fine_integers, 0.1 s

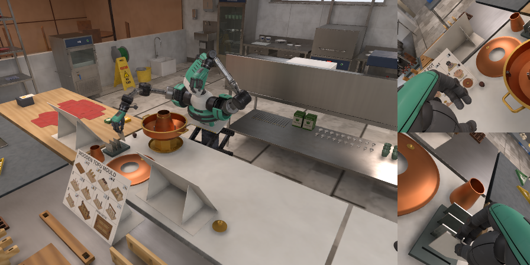R 693 -242 131, 0 -1 -100, 100 0 0, 0, tips 15 42 124, 23 55 126, 6 54 125, -10 40 63, -21 39 57. L 426 212 444, 0 -1 -100, -99 16 0, 24, tips 15 -27 125, 24 -66 125, 6 -66 125, -10 -40 66, -22 -39 60. Base. Camera 1607 1141 981, -69 -54 -48, -61 79 0
69263,-24207,13107,22187,22225,-93,0,1496,4231,12419,2340,5465,12556,579,5414,12519,-974,4006,6280,-2094,3908,5684,42568,21225,44428,20337,-23912,76,2421,1486,-2709,12476,2378,-6626,12487,607,-6635,12494,-986,-4020,6605,-2158,-3866,5993,0,0,0

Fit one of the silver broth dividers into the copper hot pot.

69774,-23188,18600,21578,22830,-118,0,1786,6311,11502,2108,4353,12054,567,4337,11959,-975,4008,6003,-1997,3910,5442,42546,21255,44433,20337,-23913,84,2385,1484,-2717,12477,2421,-6658,12475,624,-6628,12475,-988,-4010,6571,-2137,-3863,6002,0,-10,4
